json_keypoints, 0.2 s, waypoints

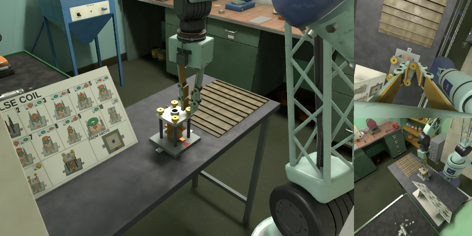R 492 -271 154, 0 0 -100, -100 3 0, 24. Base. Camera 57 509 693, 44 -71 -55, -85 -53 0
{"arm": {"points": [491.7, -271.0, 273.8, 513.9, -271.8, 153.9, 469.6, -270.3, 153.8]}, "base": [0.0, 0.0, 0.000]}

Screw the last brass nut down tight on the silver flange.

{"arm": {"points": [491.7, -271.2, 270.4, 506.8, -283.3, 150.4, 476.8, -259.3, 150.3]}, "base": [0.2, 0.1, 0.000]}
